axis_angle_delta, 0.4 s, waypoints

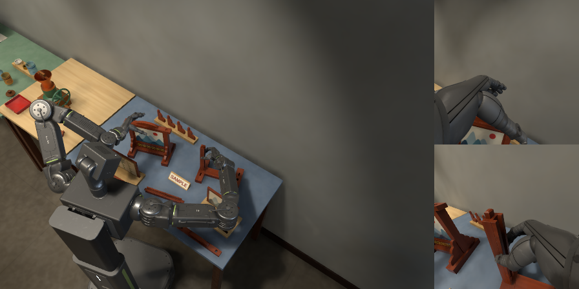R 532 -264 965, -5 73 -68, 100 5 -1, 19, tips 15 23 105, 20 55 105, 10 55 104, -8 36 47, -18 35 43. L 439 2 1209, 56 -68 -47, -83 -50 -26, 81, tips 13 10 103, 18 -89 104, 3 -89 105, -11 -90 102, -24 -88 86. Base. Camera -470 -631 2523, 57 17 -81, 34 -94 4

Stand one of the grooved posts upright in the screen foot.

right position: 0.0 0.0 -2.0; rotation: -0.44 0.89 0.09 0.3; gripper: 0.5; thumb: 0.4 4.2 -2.5; index: -0.3 -2.2 -0.9; middle: -0.6 -2.1 -1.0; ring: 0.0 -0.1 0.0; little: 0.1 -0.1 0.1
left position: 0.1 -0.1 0.0
base: 0.0 0.0 0.0
